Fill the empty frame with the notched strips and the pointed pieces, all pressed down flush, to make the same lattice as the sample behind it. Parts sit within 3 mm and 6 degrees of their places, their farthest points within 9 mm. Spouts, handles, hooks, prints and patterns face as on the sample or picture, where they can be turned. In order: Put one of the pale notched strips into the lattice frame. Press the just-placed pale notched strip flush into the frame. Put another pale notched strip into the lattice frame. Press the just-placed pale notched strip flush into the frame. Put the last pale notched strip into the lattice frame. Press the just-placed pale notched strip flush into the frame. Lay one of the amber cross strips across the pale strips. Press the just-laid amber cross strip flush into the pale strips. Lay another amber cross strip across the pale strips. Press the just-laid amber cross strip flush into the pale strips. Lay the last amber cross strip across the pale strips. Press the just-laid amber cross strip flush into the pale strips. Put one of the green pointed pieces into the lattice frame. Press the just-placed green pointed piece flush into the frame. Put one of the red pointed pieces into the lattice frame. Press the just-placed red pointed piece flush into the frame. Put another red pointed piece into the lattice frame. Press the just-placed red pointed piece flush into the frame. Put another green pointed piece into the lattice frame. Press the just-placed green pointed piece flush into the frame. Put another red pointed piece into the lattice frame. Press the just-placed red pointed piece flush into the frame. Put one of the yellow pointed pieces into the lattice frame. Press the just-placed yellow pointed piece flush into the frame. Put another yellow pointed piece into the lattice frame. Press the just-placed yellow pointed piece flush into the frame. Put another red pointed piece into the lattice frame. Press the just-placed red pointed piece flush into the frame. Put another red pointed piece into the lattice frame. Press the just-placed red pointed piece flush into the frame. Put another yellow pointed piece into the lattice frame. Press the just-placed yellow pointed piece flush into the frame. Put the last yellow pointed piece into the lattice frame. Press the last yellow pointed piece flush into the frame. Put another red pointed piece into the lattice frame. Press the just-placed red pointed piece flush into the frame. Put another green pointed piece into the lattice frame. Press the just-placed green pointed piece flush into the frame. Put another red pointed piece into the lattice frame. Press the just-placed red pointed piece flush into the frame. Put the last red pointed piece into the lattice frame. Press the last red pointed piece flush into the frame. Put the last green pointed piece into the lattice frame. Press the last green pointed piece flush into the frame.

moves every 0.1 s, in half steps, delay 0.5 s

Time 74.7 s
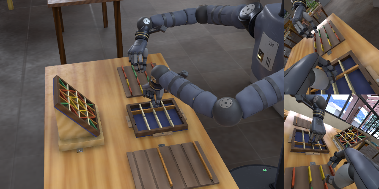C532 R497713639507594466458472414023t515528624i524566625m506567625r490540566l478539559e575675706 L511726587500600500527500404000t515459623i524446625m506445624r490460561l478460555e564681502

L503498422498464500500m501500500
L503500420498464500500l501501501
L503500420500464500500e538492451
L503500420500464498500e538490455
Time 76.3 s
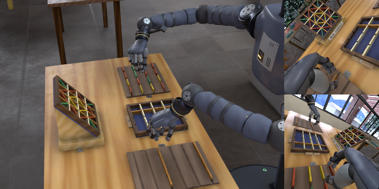C532 R498713639506594466458472414023t515528624i524566625m506567625r490540566l478539559e575675706 L513720521500600500598500479024t515473625i524434625m507434625r490460566l479461559e595674460

L502520458498480500500
L502526482500490500500
L500518496500496500500
hold
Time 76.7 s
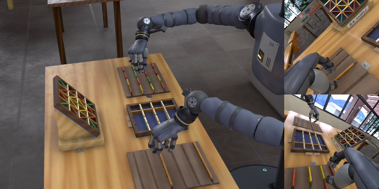C532 R498713639506594466458472414023t515528624i524566625m506567625r490540566l478539559e575675706 L514720501500600500599500510024t515473625i524434625m507434625r490460566l479461559e604672454

hold
hold
L502518502t500494500i500505500m500505500
L504532502
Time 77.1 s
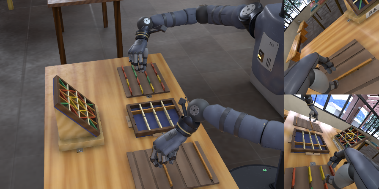C532 R498713639506594466458472414023t515528624i524566625m506567625r490540566l478539559e575675706 L514724493500600500597500523024t515473625i524434625m507434625r490460566l479461559e606674454

L504532500500498500500t500494500i500505500m500506500
L502524500t500494500i500505500m500506500
L502514500t500495500i500505500m500506500
Lt500494500i500506500m500506500
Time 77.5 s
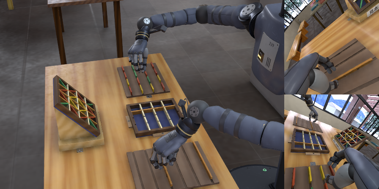C532 R498713639506594466458472414023t515528624i524566625m506567625r490540566l478539559e575675706 L514724493500600500597500523024t515473625i524434625m507434625r490460566l479461559e605674454

Lt501493500i500506500m500506500
Lt501492499i500506499m500501499
Lt501494498i499502499m499503498
Lt501490496i499502498m499505497r500500498l500500498
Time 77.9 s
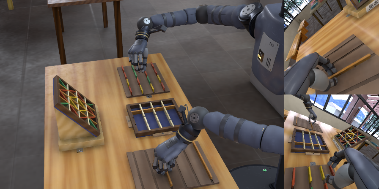C532 R498713639506594466458472414023t515528624i524566625m506567625r490540566l478539559e575675706 L514730493500600500597500524010t514466625i524441626m507442626r490460566l479461559e606677454

Lt501490496i499503498r500500497
Lt501490497i499504499m500506498l501500497
L498502500r500500497
L498488500r500500497l501500498
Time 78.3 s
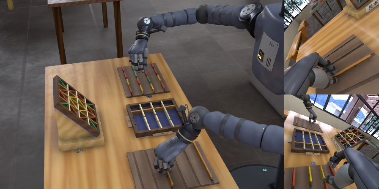C532 R498713639506594466458472414023t515528624i524566625m506567625r490540566l478539559e575675706 L515730494500600500597500524003t515463626i525446626m507445626r490460566l479461559e606676454

L500472500500502500500l500500498
L500452504500512500500r500500497l500500498
L499444514500522500500e499470494
L495454534502530500500r499499498l500499498
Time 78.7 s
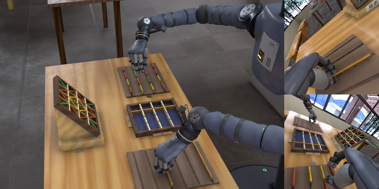C532 R498713639506594466458472414023t515528624i524566625m506567625r490540566l478539559e575675706 L515730493500600500597500524002t515462625i524446625m507445626r490460563l479461557e606677454

L494472552502534500500
L490486563500536500500
L490494567500536500500r500499499l500499499
L492498568502534502500
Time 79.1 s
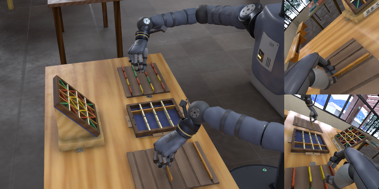C532 R498713639506594466458472414023t515528624i524566625m506567625r490540566l478539559e575675706 L514723494500600500598500518002t515462625i524446626m507445626r491460560l479461554e606674454

L492498566502534502500
L492498566502536500500
L490500565502536500500
L490500565502534502500
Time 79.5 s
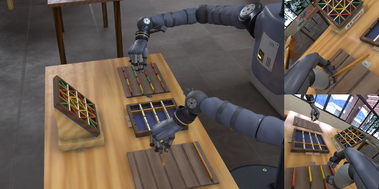C532 R498713639506594467458472414023t515528624i524566625m506567625r490540566l478539559e575675706 L513718506500600500600500492002t515462625i524446626m507445626r490459558l479460553e602672455

L492498568502534502500e464496525
L492498566500536500500e461496529
L492498566500536500500
L492498566502534500500
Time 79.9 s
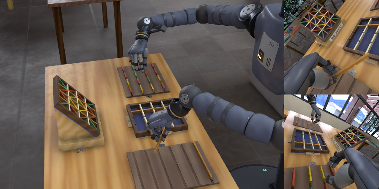C532 R498713639506594467458472414023t515528624i524566625m506567625r490540566l478539559e575675706 L511717521500600501594501465002t515462625i524446626m507445626r490459558l478459552e596673459

L490498565502534502500
L490498565502534502500
L492498566502534500500
L492498566500536500500
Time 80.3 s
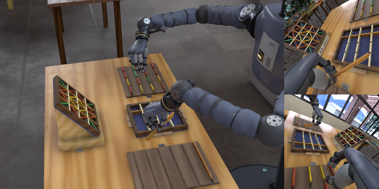C532 R498713639506594467458472414023t515528624i524566625m506567625r490540566l478539559e575675706 L509717536500600501581501441002t515462625i524446626m507445626r490459558l478459552e587673465

L492500566500536502500
L492500566502534502500
L492502566502534502500
L493514558500534502500e469502558
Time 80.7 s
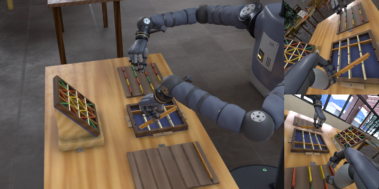C532 R498713639506594467458472414023t515528624i524566625m506567625r490540566l478539559e575675706 L507717551499600503563503422002t515462625i524446626m507445626r490459558l478459552e579675474

L494526546500530500500
L496532524502518500500
L499532506
L500520498500500500500
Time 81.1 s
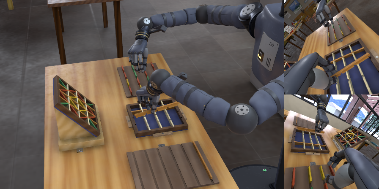C532 R498713639506594467458472414023t515528624i524566625m506567625r490540566l478539559e575675706 L505717565499600503539503408002t515462625i524446626m507445626r490459558l478459552e571676485

hold
Lt500491497m499506497r500499500
hold
L500500500
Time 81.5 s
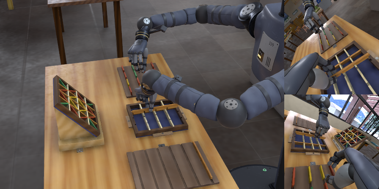C532 R497713639506594466458472414023t515528624i524566625m506567625r490540566l478539559e575675706 L504722574500600504522504402002t515462625i524446626m507445626r490459558l478459552e566678496

L500504504498502502500
L499506508494502501500
L499506506
L500508502
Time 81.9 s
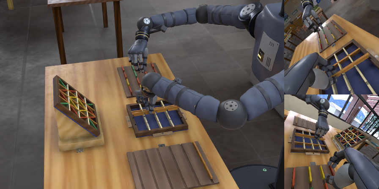C532 R498713639506594466458472414023t515528624i524566625m506567625r490540566l478539559e575675706 L504724574500600504522504402002t515462625i524446626m507446626r490458558l478459552e566680496

L500512498
L502512498
L502508500
hold
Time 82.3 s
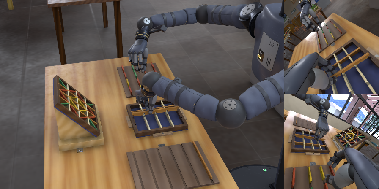C532 R498713639506594466458472414023t515528624i524566625m506567625r490540566l478539559e575675706 L504725575499600501521501402002t515462625i524446626m506446626r490458558l478459552e565680498

hold
hold
L500502496514502501500
L501504492528504504500
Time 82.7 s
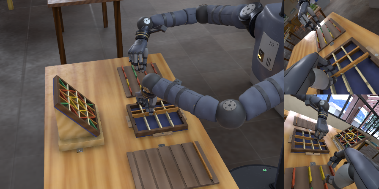C532 R498713639506594466458472414023t515528624i524566625m506567625r490540566l478539559e575675706 L504727575499600501521501402002t514462625i524446626m506446626r490458558l478459552e565680498

L503506488530502507500
L503504490524500506500
L501504492514500503500
L501506494t499492497
L503506492
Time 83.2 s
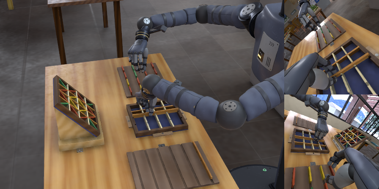C532 R498713639506594466458472414023t515528624i524566625m506567625r490540566l478539559e575675706 L504728575499600505520505402002t514462625i524446626m506446626r490458558l478459552e566682497

L503506490498500498500
L501506494484500495500
L500506502470500493500t500494499
L499506506464500493500e468454527
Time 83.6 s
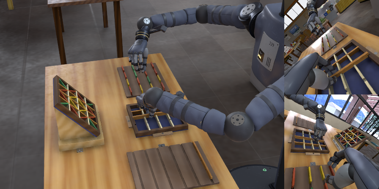C532 R498713639506594466458472414023t515528624i524566625m506567625r490540566l478539559e575675706 L504729573495597522519523404002t515462625i524445626m507445626r490458558l478459552e572689493

L499504508468500493500
L500504504480500496500
hold
hold
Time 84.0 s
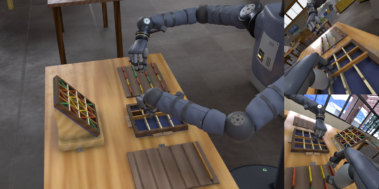C532 R498713639506594466458472414023t515528624i524566625m506567625r490540566l478539559e575675706 L504729573497598519519519404002t514460624i524444626m507444626r490458558l478459552e571688493

L500504496498500500500t500494498i500503499m500504498
L500502498t500498499i500501499m500502499
Lt500501500i500499500m500499500
L500500498t500502500i499498500m500498500
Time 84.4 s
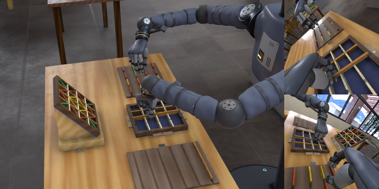C532 R498713639506594466458472414023t515528624i524566625m506567625r490540566l478539559e575675706 L504729574501600498519498402002t514463625i524446626m506446626r490458558l478459552e565681499

L500496498t500504500i500497500m500497500
L500490498t500505500i500496500m500496500
L500482500i500495500m500495500r500502503l500501503
L508478501500498500500t501501500i500497500m500497500r500503504l500501504
